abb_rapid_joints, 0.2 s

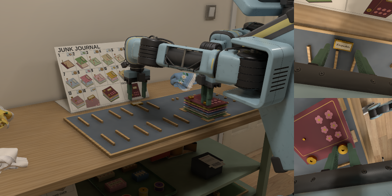R joints 127 -3 -97 100 96 -81 22, 368 97 85, 0 0 -100, -98 18 0, 24. L joints 123 26 -105 58 -80 82 -153, 655 244 54, -2 0 -100, -6 -100 0, 62. Torso joints 368. Base. Camera -486 1040 514, 76 -57 -32, -59 -81 3
T_ROB_R: MoveAbsJ [127.1,-2.6,-97.3,99.9,95.9,-81.3,21.8], vmax, fine, tool0;
T_ROB_R: g_MoveTo 23.8;
T_ROB_L: MoveAbsJ [123.1,26.0,-104.9,57.6,-79.7,81.5,-153.0], vmax, fine, tool0;
T_ROB_L: g_MoveTo 62.4;
Set_torso [367.9];
Set_base [0.0,0.0,0.0];

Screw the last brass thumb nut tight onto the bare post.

T_ROB_R: MoveAbsJ [128.0,-2.7,-98.4,99.8,96.7,-80.0,47.9], vmax, fine, tool0;
T_ROB_R: g_MoveTo 0.0;
T_ROB_L: MoveAbsJ [123.0,25.9,-104.9,57.5,-79.7,81.4,-153.1], vmax, fine, tool0;
